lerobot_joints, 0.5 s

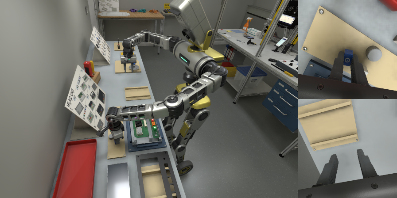R joints 79 68 -75 118 -91 97 -30, 380 -290 1032, 0 0 -100, 98 -19 0, 40. L joints 78 18 -95 43 88 -76 -146, 592 192 885, 0 0 -100, 13 -99 0, 15. Torso joints 475. Base. Camera 653 736 1645, -31 -70 -64, -93 37 5
{"right_j1.pos": 79.0, "right_j2.pos": 68.2, "right_j3.pos": -74.8, "right_j4.pos": 117.6, "right_j5.pos": -91.1, "right_j6.pos": 96.5, "right_j7.pos": -30.1, "right_grip.pos": 36, "left_j1.pos": 77.6, "left_j2.pos": 17.9, "left_j3.pos": -94.6, "left_j4.pos": 43.1, "left_j5.pos": 87.8, "left_j6.pos": -75.7, "left_j7.pos": -146.3, "left_grip.pos": 14, "t1.pos": 475.4, "forward.pos": 0.0, "left.pos": 0.0, "turn_left.pos": 0.0}

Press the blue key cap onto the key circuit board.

{"right_j1.pos": 79.4, "right_j2.pos": 68.2, "right_j3.pos": -74.5, "right_j4.pos": 117.5, "right_j5.pos": -90.8, "right_j6.pos": 97.0, "right_j7.pos": -30.1, "right_grip.pos": 36, "left_j1.pos": 84.8, "left_j2.pos": 28.1, "left_j3.pos": -97.5, "left_j4.pos": 69.0, "left_j5.pos": 89.2, "left_j6.pos": -79.1, "left_j7.pos": -126.0, "left_grip.pos": 0, "t1.pos": 472.0, "forward.pos": 0.0, "left.pos": 0.0, "turn_left.pos": 0.0}
